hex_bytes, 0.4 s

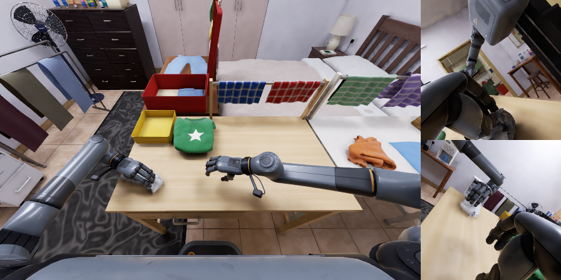R 25 548 269, -35 93 10, -88 -37 29, 49, tips 16 14 123, 27 80 125, 6 80 125, -16 80 121. L -260 576 247, 61 76 -24, -70 65 28, 0, tips 16 -44 121, 25 -58 125, 6 -59 125, -13 -52 121. Base. Head 0 50. Camera 1399, 0 77 64, 100 0 0

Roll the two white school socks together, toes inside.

8008008008008008007B98008008008008008008008008008008008007F985E7FC7C37F37B1FFF7E688285A80D7AF82E8007D98168008008008007FC800800800
